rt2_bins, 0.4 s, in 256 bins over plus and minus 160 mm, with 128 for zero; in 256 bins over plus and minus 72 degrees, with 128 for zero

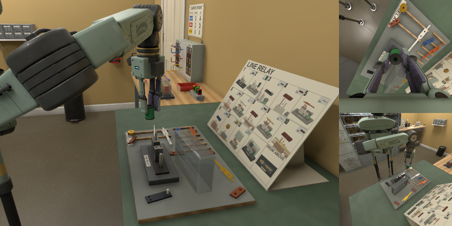R 600 183 1015, 0 0 -100, 64 77 0, 28. Base. Camera 696 -510 1266, -5 93 -37, 100 5 1

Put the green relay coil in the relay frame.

0 152 61 135 128 128 85 214 128 128 128
